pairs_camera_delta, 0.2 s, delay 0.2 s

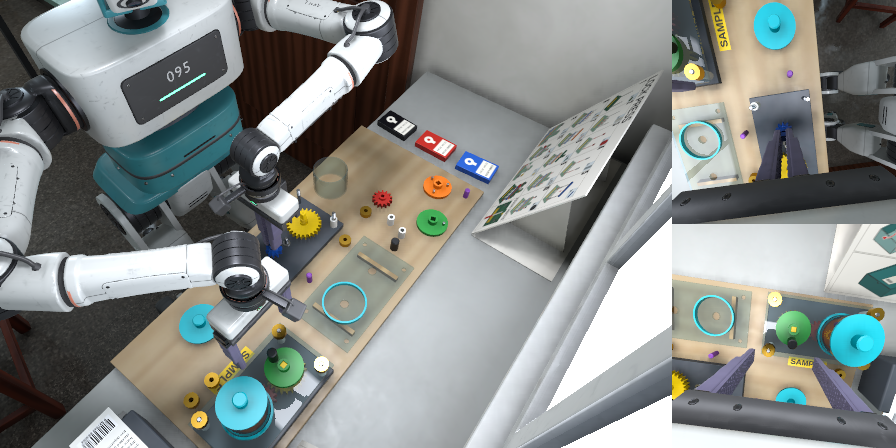R -128 194 842, 1 57 82, -62 65 -44, 106. L -129 33 977, 0 56 83, -79 -51 35, 9. Base. Camera 909, 0 -57 -82

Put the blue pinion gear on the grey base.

R: position x=+0 y=+0 z=+0 | L: position x=+0 y=+5 z=+8 rotation rx=-0.1 ry=+0.0 rz=+0.1 grip=-8 | base forward=+0 left=+0 turn_left=+0.0
